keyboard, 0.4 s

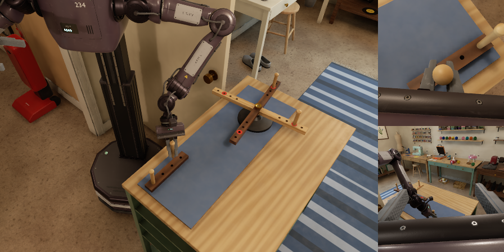R -499 495 713, 99 7 -9, -9 -5 -99, 110. L -64 985 735, 11 81 -58, -98 -1 -20, 15. Base. Camera 1087, 0 74 67, 100 0 0

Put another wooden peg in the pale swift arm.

L> d67 r20 w94 q30 x15
